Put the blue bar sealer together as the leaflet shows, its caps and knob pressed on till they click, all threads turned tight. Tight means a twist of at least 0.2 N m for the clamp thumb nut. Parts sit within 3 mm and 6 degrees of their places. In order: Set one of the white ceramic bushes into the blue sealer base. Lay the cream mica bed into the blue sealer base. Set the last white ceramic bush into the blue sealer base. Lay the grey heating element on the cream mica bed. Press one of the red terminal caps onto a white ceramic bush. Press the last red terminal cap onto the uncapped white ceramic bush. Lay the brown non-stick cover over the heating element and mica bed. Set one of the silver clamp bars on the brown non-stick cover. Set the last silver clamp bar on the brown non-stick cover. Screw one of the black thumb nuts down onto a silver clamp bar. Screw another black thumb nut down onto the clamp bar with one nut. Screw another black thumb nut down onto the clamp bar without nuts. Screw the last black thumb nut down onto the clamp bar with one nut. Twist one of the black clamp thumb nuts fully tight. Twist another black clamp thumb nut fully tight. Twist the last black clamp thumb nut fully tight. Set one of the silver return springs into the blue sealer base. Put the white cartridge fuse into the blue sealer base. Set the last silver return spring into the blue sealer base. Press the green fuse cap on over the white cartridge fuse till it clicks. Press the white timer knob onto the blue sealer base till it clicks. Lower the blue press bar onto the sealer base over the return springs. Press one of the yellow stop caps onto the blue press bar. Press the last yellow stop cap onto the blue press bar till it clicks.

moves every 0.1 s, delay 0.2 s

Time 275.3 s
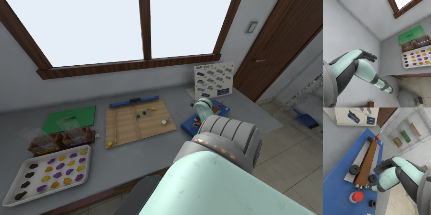C546 R572640359500600500591500541037t512514605i520564605m505564605e570621282 L374528221500600500579500439081t513510603i518411604m503410605e422504142 E448544

R449501514500488500500e479506519
R449501514500488500500e479505520
R449500514500488501500e480503522
R449500514500488501500e480502522
R450500514500488501500e480500522
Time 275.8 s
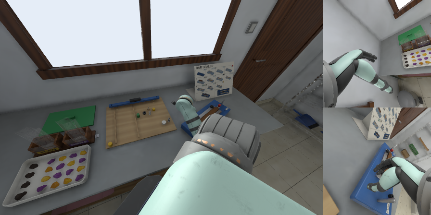C546 R545640367501600500580499560037t512514605i520564605m505564605e559625292 L374528221500600500579500439081t513510603i518411604m503410605e422504142 E448544

R450500514500488501500e480498523
R449500514500488501500e480497524
R449500514500488501500e480495524
R450500514500487501500e480494524
R450500514500487501500e480492524
